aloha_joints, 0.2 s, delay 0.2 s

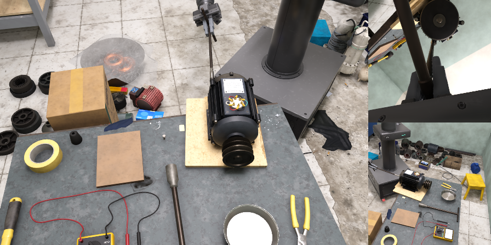R joints 105 90 23 105 33 54 -146, 287 -246 150, 75 63 -20, -53 76 39, 11. Camera 1180 293 871, -50 -38 -78, -59 81 -1
[1.836, 1.576, 0.394, 1.827, 0.581, 0.934, -2.543, 0.10]

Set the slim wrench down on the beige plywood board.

[1.718, 1.565, 0.334, 1.732, 0.630, 1.083, -2.226, 0.00]
